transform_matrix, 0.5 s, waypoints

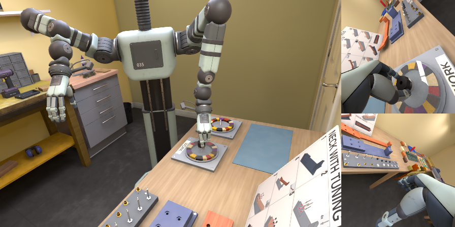R 519 -233 272, 0 0 -100, 100 0 0, 81, tips 13 -10 103, 18 89 104, 3 90 105, -11 90 102. L 436 206 53, 0 0 -100, -100 7 0, 15, tips 13 -19 104, 12 -58 105, 5 -37 54, -8 -34 49. Base. Camera 1124 117 526, -90 -3 -43, 1 100 -9
right matrix: 0.002 1.000 0.002 0.519 1.000 -0.002 0.000 -0.233 0.000 0.002 -1.000 0.272; gripper: 0.081; thumb: 0.013 -0.010 0.103; index: 0.018 0.089 0.104; middle: 0.003 0.090 0.105; ring: -0.011 0.090 0.102
left matrix: -0.075 -0.997 -0.002 0.436 -0.997 0.075 -0.004 0.206 0.004 0.001 -1.000 0.053; gripper: 0.015; thumb: 0.013 -0.019 0.104; index: 0.012 -0.058 0.105; middle: 0.005 -0.037 0.054; ring: -0.008 -0.034 0.049
base: 0.000 0.000 0.000

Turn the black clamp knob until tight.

right matrix: 0.000 1.000 0.000 0.519 1.000 0.000 0.000 -0.233 0.000 0.000 -1.000 0.272
left matrix: -0.830 -0.558 0.006 0.438 -0.558 0.830 -0.002 0.204 -0.004 -0.005 -1.000 0.053; gripper: 0.001; thumb: 0.013 -0.032 0.101; index: 0.015 -0.043 0.101; ring: -0.008 -0.035 0.048
